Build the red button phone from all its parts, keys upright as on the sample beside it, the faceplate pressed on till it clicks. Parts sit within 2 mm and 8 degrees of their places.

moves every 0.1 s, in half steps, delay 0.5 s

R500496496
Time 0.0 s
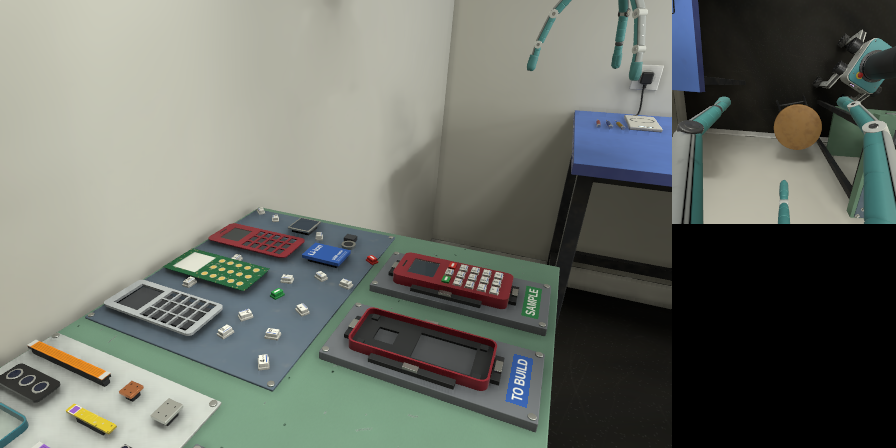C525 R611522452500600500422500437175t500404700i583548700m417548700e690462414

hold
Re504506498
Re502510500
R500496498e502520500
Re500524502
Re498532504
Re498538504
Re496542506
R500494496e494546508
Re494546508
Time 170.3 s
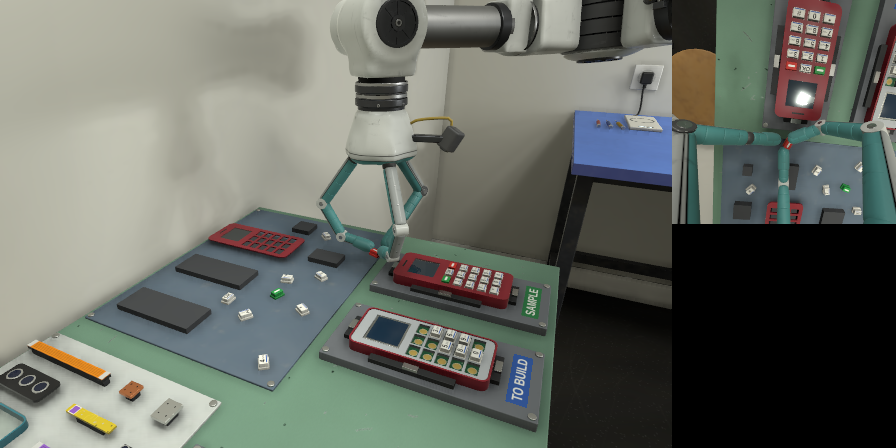C525 R515574375500600494436495423012t500489667i511506667m488506668e594502420

R516492407515370527500e484490495
R516496409517372527500e482490493
R514502417517384525500e482490493
R511508431515400521500
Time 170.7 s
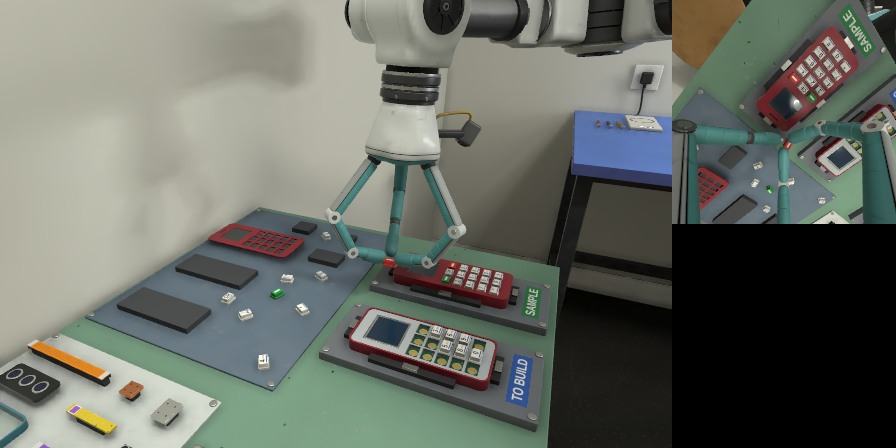C525 R517571361491599492499492400012t500489667i511506667m488506668e594501420

R508512452513428515500
R505512470508454510500
R503508484
hold
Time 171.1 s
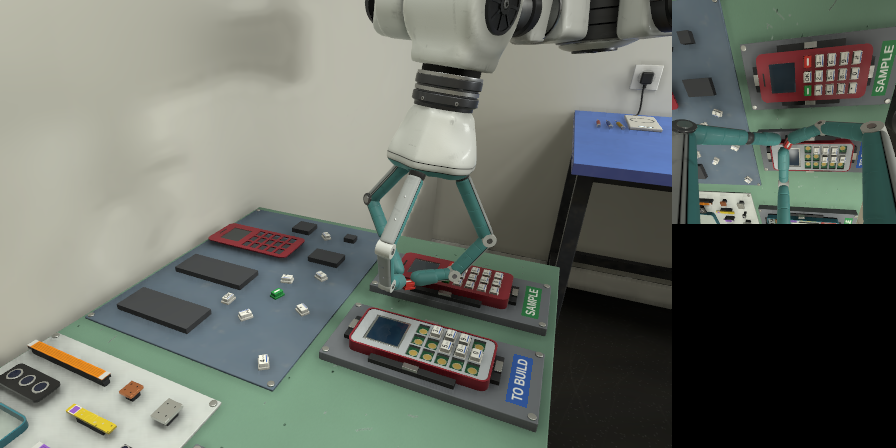C525 R519570347482598491563505423012t500489667i511506667m488506668e590499419

hold
hold
hold
hold
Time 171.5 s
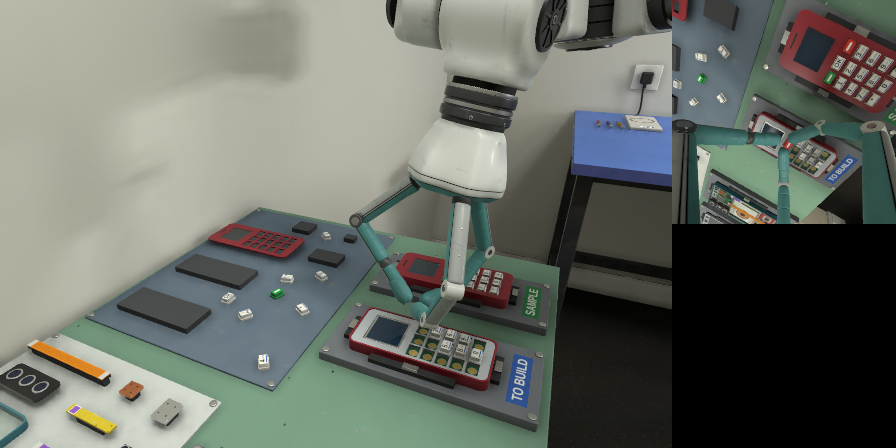C525 R519571340478597490587515453012t500489667i511506667m488506668e588499418

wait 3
R498508498
R498516498500502500500
R498518498
R500514498
hold
R504504498
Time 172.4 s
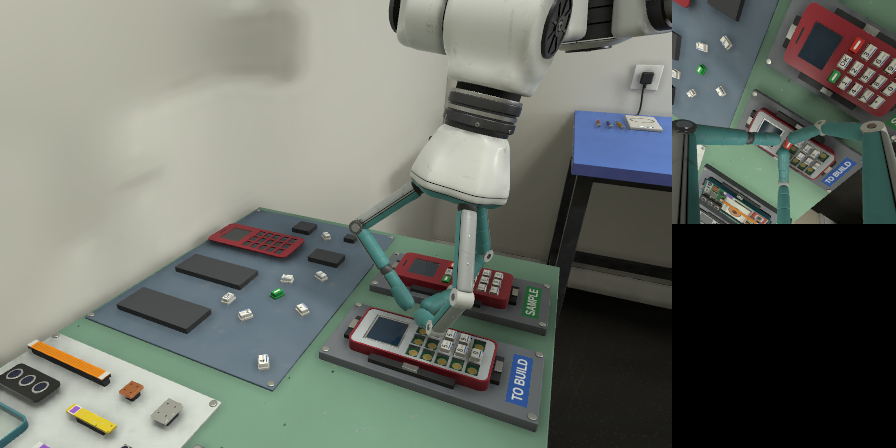C525 R520572339478597490588516455012t500489667i511506667m488506668e588499418

R506500498
R506500500504502498500
R504500500506502496500
R502502498510502496500
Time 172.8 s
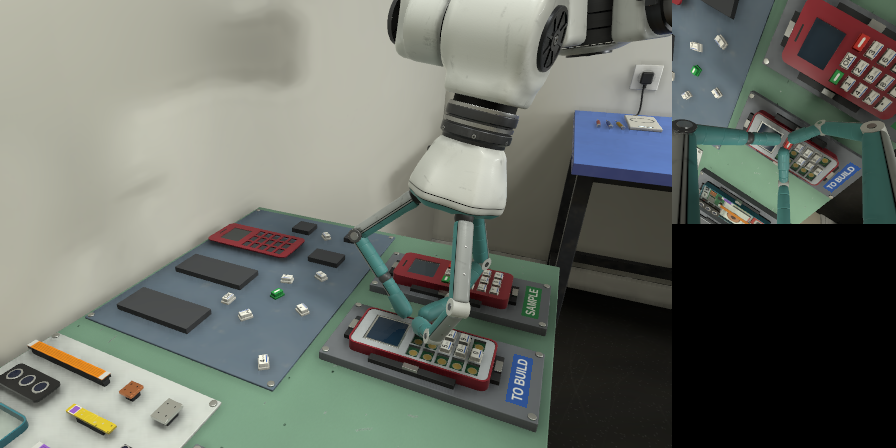C525 R519575339478597490588515454012t500489667i511506667m488506668e588501417

hold
hold
Rt500499500i500501499m501500499
R500498498t500496501i502502500m499502500
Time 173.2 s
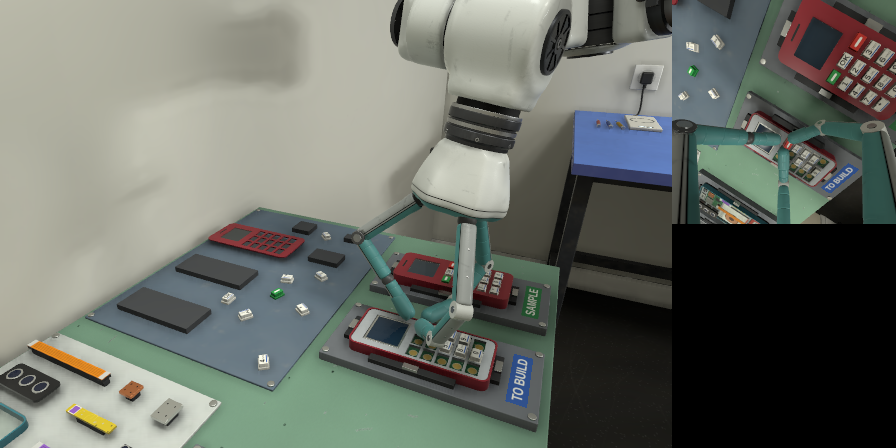C525 R520575340478597491587515454012t500489667i511506667m488506668e588501417

Rt500495501i503503500m497502500
Ri503502501
Rt500498500m498501500
hold
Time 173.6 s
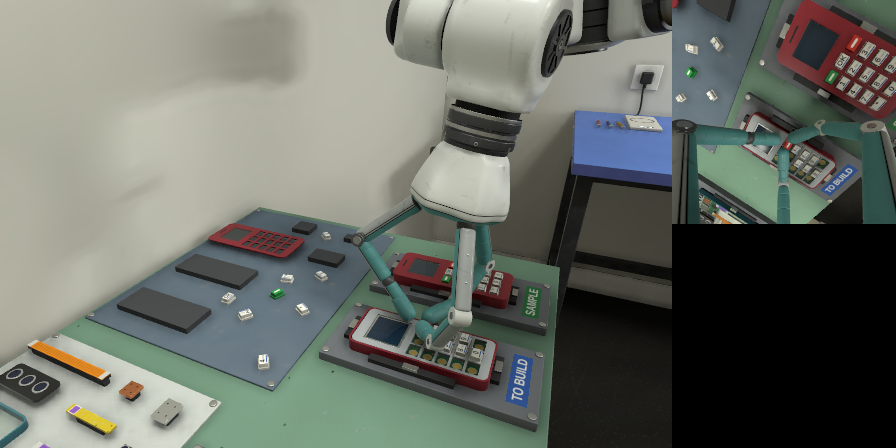C525 R520575340480598494587516454012t500488667i511506667m488506667e586500416

hold
hold
hold
R500492498
R498486500500498500500
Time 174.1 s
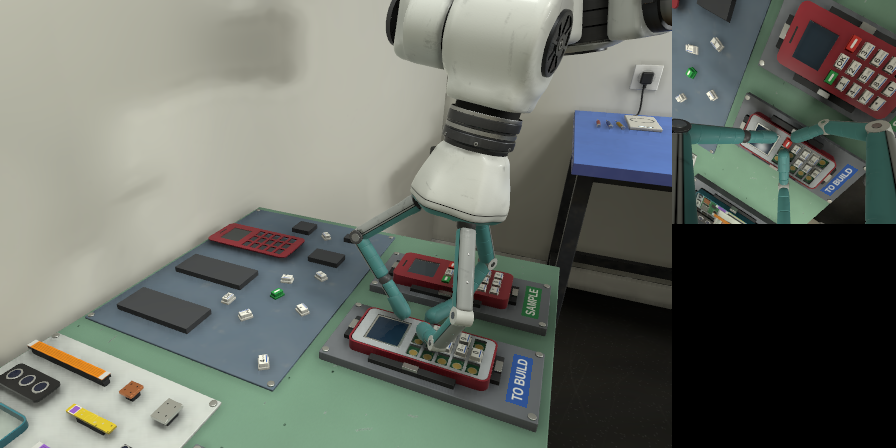C525 R520575340480598494587516454021t500483667i514508668m485508668e586500416

R493478512502494498500
R485476531504488498500
R467476566508474494500
R451480600510460492500
R440486627512448489500
R435492639512442489500
R433496643512438489500
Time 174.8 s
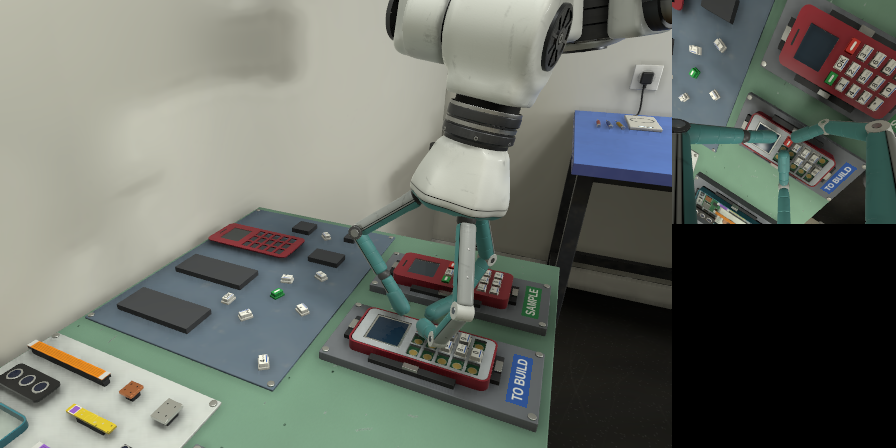C525 R520573341480598494588515456021t500483667i515509668m485508668e586498417

R433502643511438487500
R433508641511436487500
R435512639509438488500
R442516625508442490500
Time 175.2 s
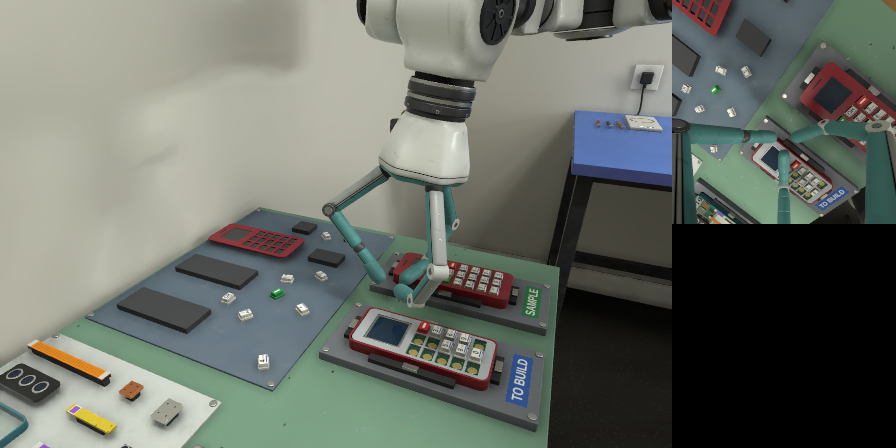C525 R513571356486599495596513475021t500483667i515509668m485508668e589494419

R453520602506450490500
R467522572506464494500
R480520545504478496500
R489514523
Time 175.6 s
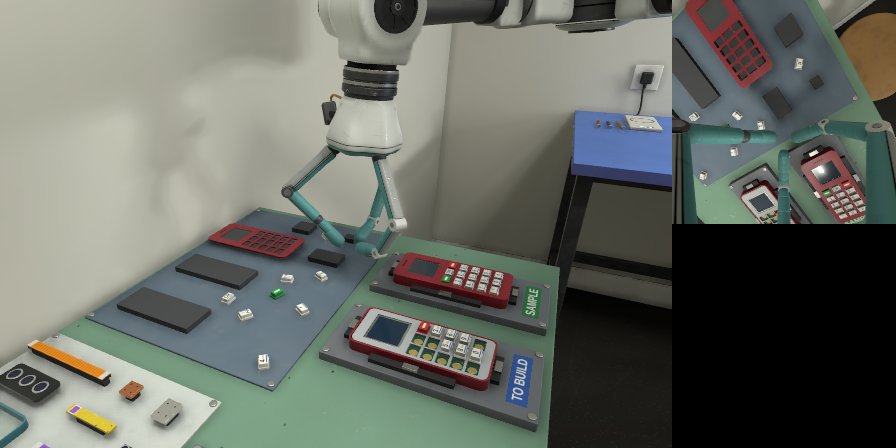C525 R502572381495600498599506513021t500483667i515509668m485508668e587493418

hold
R498502500502498500500
hold
hold
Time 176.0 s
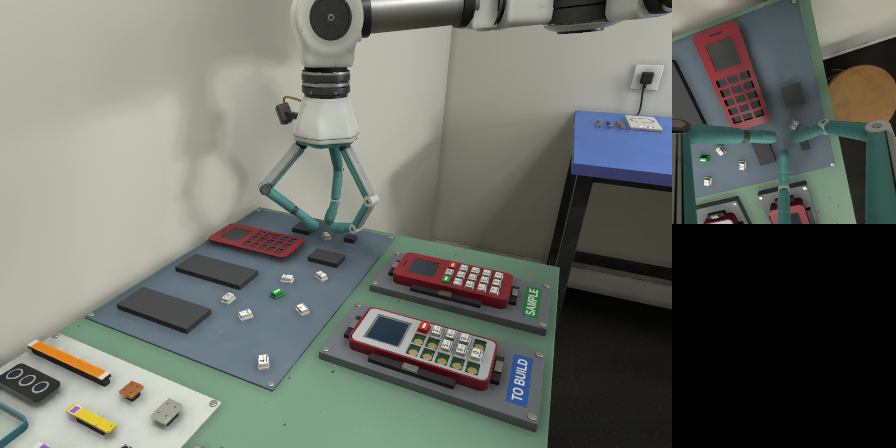C525 R496575395500600499594500534021t500483667i515509668m485508668e583494416

hold
hold
hold
hold
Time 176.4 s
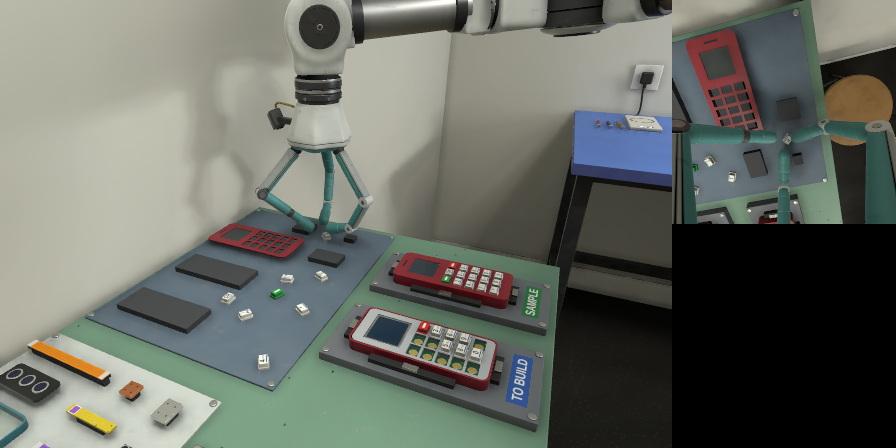C525 R496577397500600499593500536021t500483667i515509668m485508668e582494415

R498508498
R498516498
R498520496
R498514496t500503500i498498500m503499500
R500508498t500505500i496497500m504498500
Rt500505500i495497500m504498500
Rt500501500i499500500m501499500
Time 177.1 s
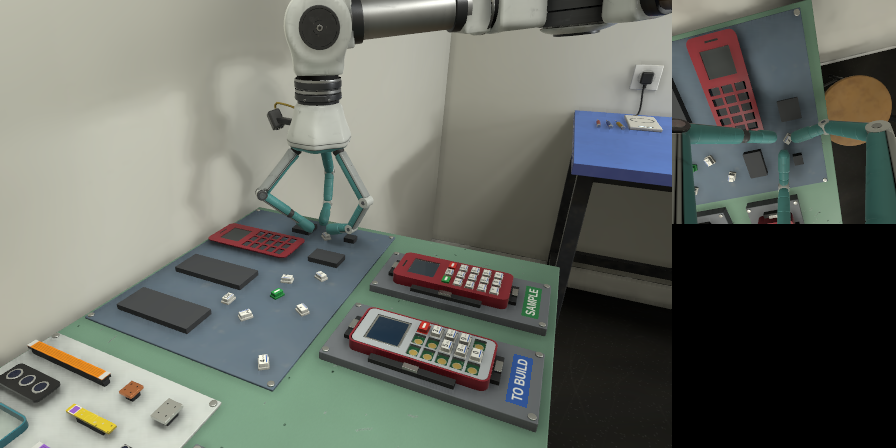C525 R496577397500600500593500536021t500483667i515509668m485508668e582494415

R502498498500500502500t500501500i498500499m502499499
Rt500500499
Rt500502499i497499499m503499499
Rm503499499
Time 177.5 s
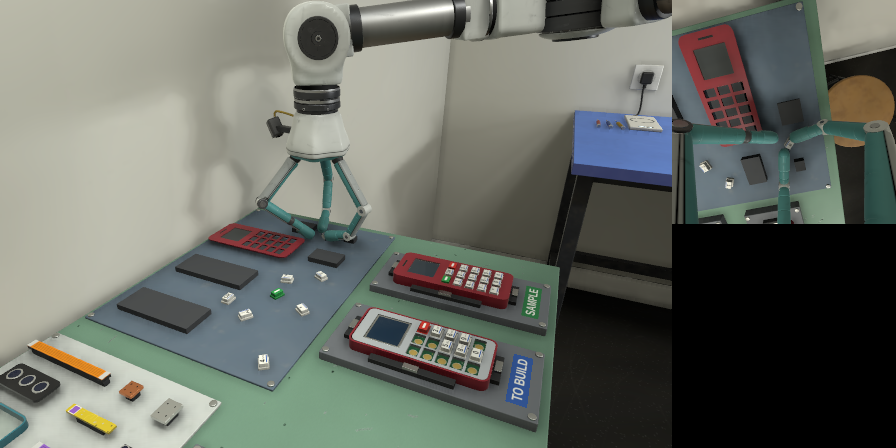C525 R495580397500600500593500536013t500488667i511506668m488507668e582496415

Rt500501500
hold
hold
R500490498
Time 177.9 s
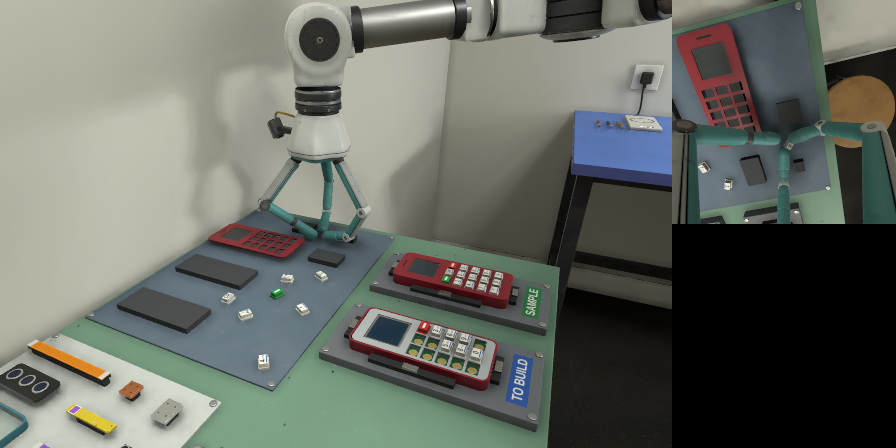C525 R496580397500600500593501536012t500488667i511506668m488506668e583496415

R502484496500498500500
R507476488500490500500
R517474471498478498500
R533470442496448498500
R552470415492418498500
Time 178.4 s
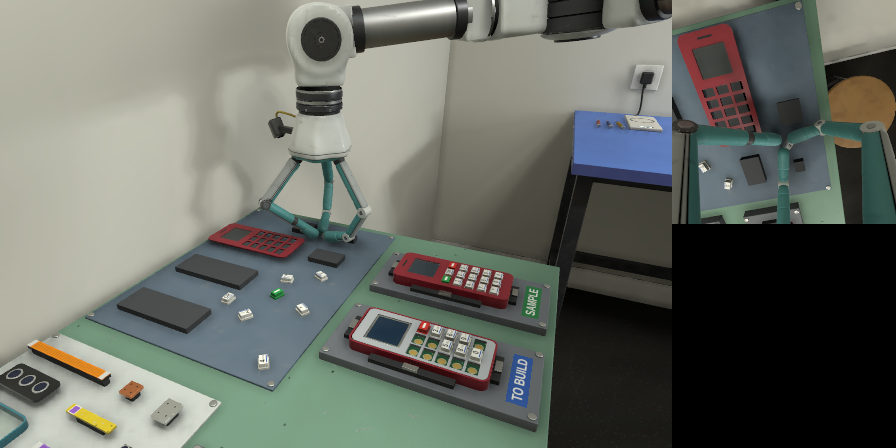C525 R496580397499600500593501536011t500490667i511506668m488506668e583496415

R565472395488394501500e531490517
R573474386486382503500
R575478382486378505500
R574482380486378507500
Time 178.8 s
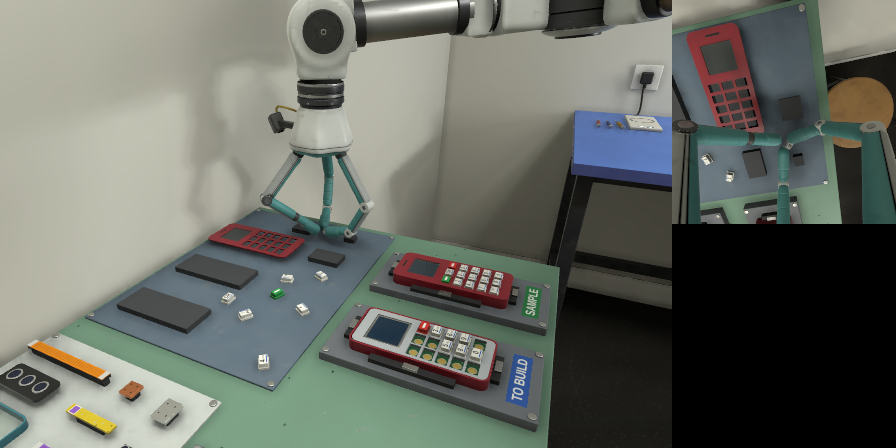C525 R497577395500600499591501542011t500490667i511506668m488506668e584494416

R576484378484378509500
R576488378484378509500
R576490380482378511500
R576492380483378513500
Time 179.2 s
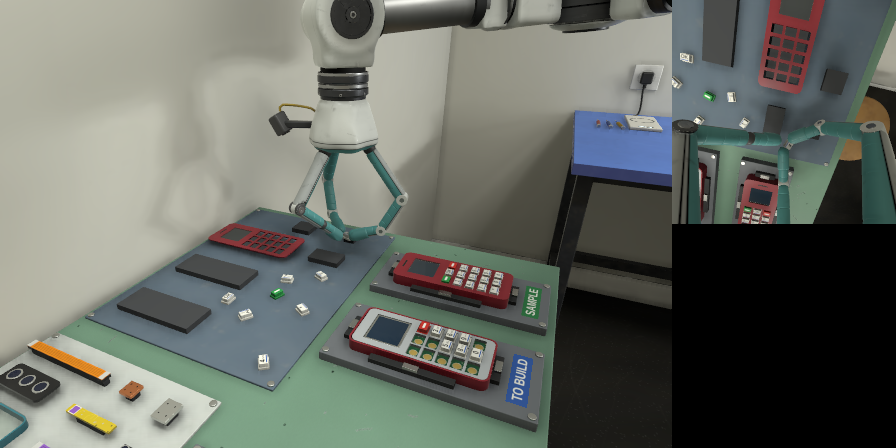C525 R506573379501600494556505583011t500490667i511506668m488506668e588493418

R574496380483378517500
R575498382483380519500
R565504393483392519500
R556508409485406515500
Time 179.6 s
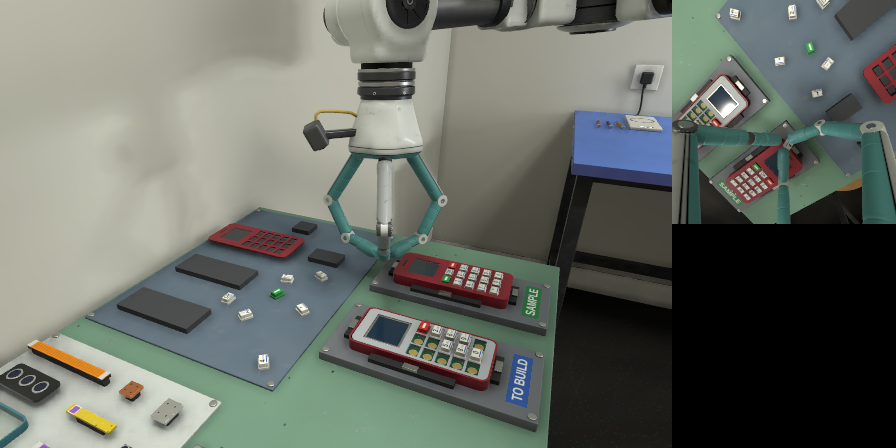C525 R520570358502599487486514598011t500490667i511506668m488506668e590494419

R539512436488434511500
R526512459492458506500
R513510477496478504500
R505504488
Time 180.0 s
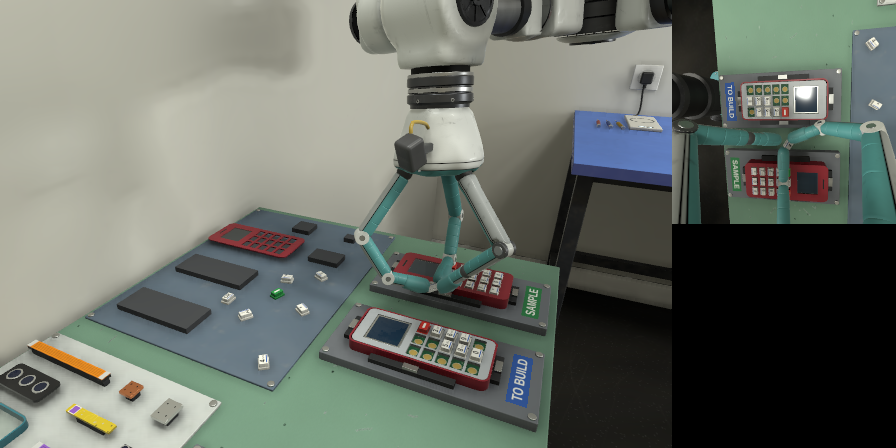C525 R530570342503598481434517574011t500490667i511506668m488506668e589499418

hold
hold
hold
hold
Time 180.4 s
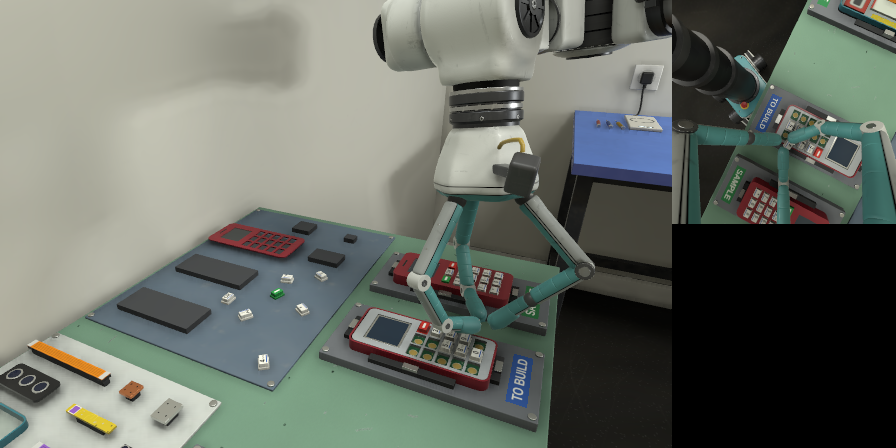C525 R536572331505597476411515544011t500490667i511506668m488506668e588502417

hold
hold
hold
R502506498500502500500
R504514496
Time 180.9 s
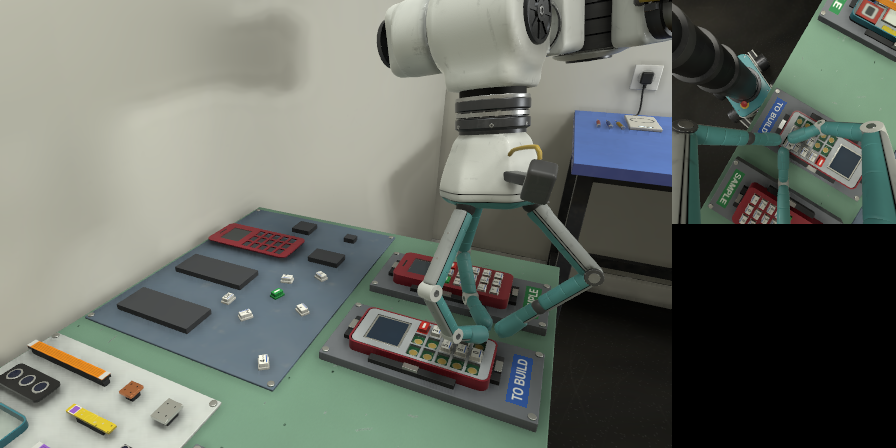C525 R536572331505597476411515542011t500490667i511506668m488506668e588503417

R504516496
R502514496
R500508498
R498504502
R498500504502500498500
R498500504504500498500
R498500502506500496500
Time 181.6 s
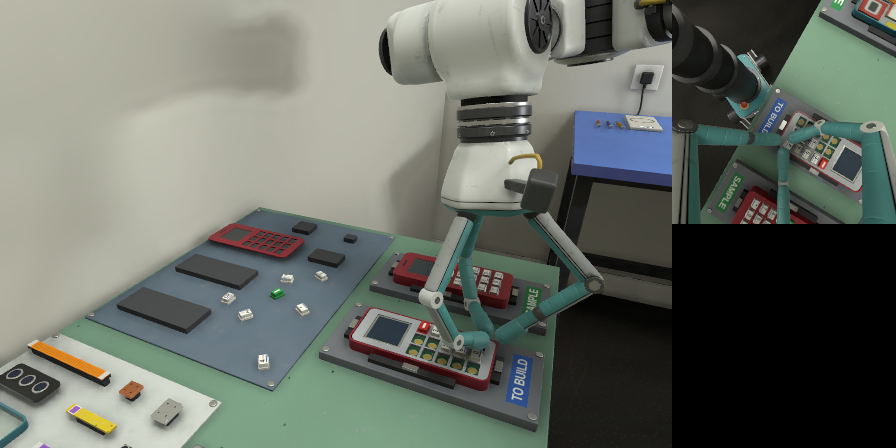C525 R537574331505597476411515543011t500490667i511506668m488506668e589504417

R498502498508500496500
R498500498508500498500
R500500498
Rt500498500i499500499m501500499
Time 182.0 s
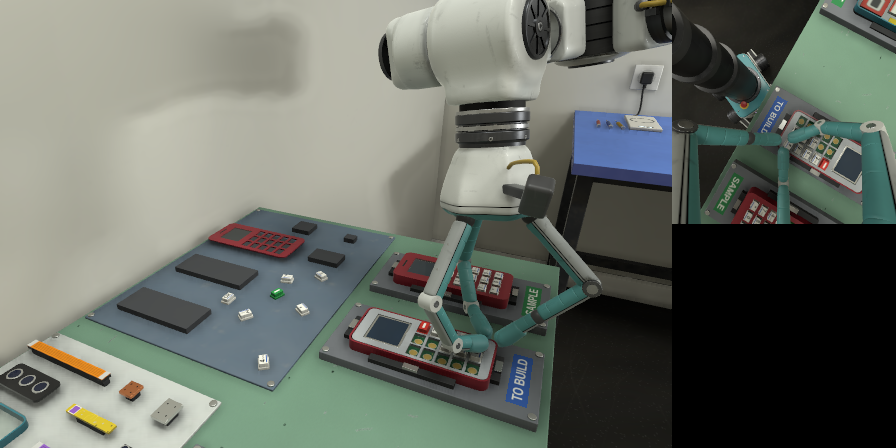C525 R537575331506597476411516543011t500490667i512506668m489506668e589504417

Rt500496501i501502500m499502500
Rt500494501i503503500m497503500
hold
hold
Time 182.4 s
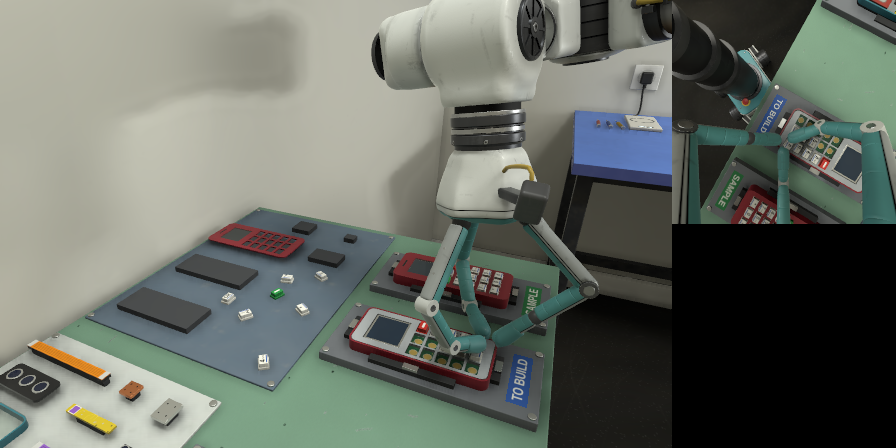C525 R537575332507598480411515543011t500490667i512505668m489506668e586503416

Rm499500500
hold
hold
hold
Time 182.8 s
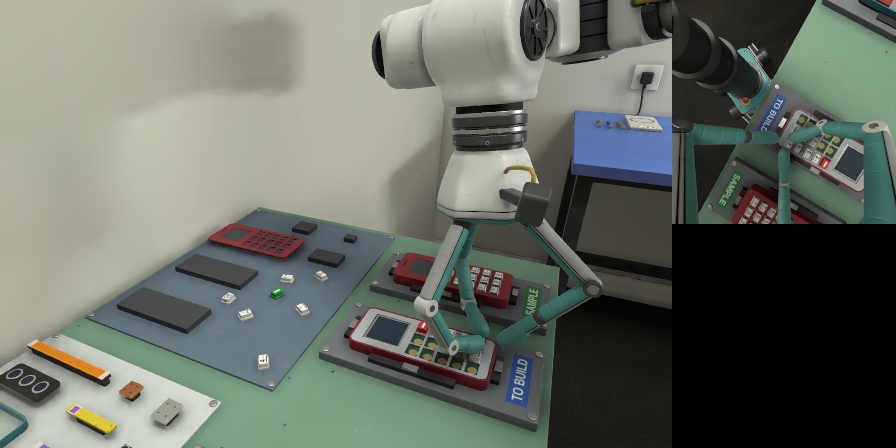C525 R537575332507598480411515543019t500484668i514508668m486508668e586503416

hold
hold
hold
hold
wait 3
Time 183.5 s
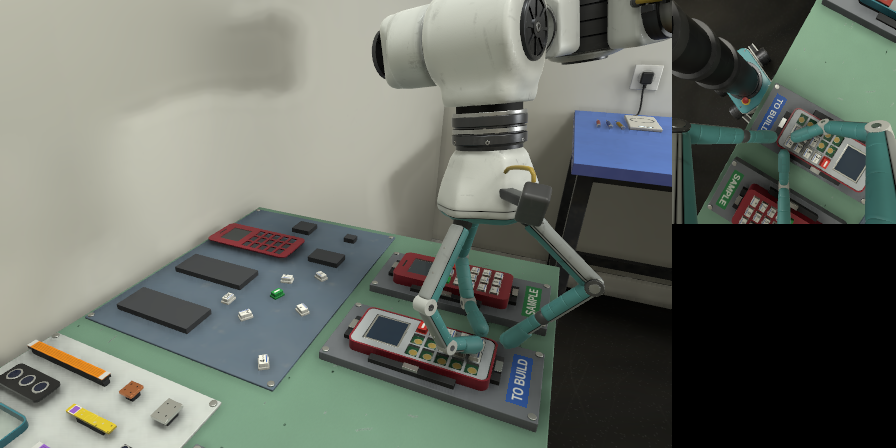C525 R537575332507598480411515543021t500483668i515508668m485508668e586503416

R500492496
R498486498e498486502
R484478501502504498500
R464476506504508498500
R427476515508518498500
R391480525512528499500
R363486533514538499500
R352492537516542501500
